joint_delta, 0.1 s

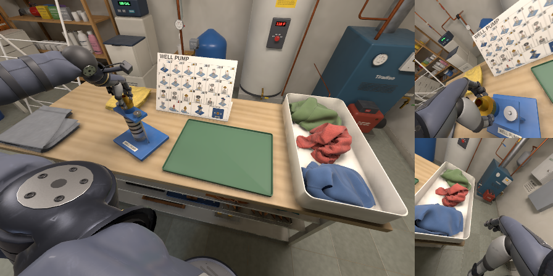R joints -21 123 22 116 89 -46 49, 516 -325 274, 0 0 -100, 100 0 0, 96, tips 15 -12 123, 21 106 124, 4 106 125, -13 107 122, -28 104 102. L joints 69 115 -70 113 72 -60 47, 358 607 222, 0 0 -100, -77 -64 0, 40, tips 16 -19 124, 24 -74 125, 5 -74 125, -10 -41 58, -22 -41 52. Torso joints 715. Base. Head 36 47. Camera 115 47 586, 55 40 -73, 59 -81 0

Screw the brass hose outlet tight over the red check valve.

L498499502500497496504485t498489498i500505499m501505498r500500499l500500499 B500500500 E500500
